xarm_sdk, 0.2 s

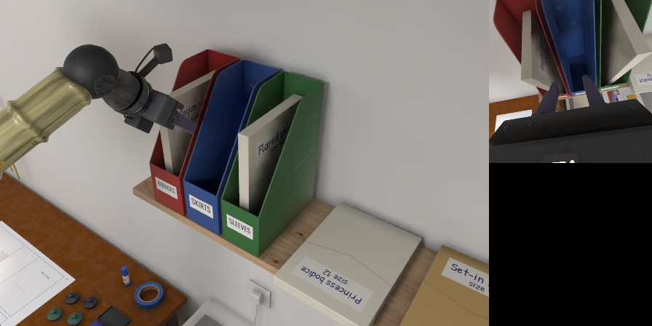R 497 -81 1779, 70 0 -71, 1 -100 0, 46. Camera 12 -607 2195, 64 49 -59, 60 -80 -1
arm.set_servo_cartesian([496.8, -81.0, 1779.0, 180.0, -44.7, 0.4])
arm.set_gripper_position(354)

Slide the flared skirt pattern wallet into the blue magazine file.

arm.set_servo_cartesian([511.3, -118.1, 1797.3, 180.1, -54.0, 0.3])
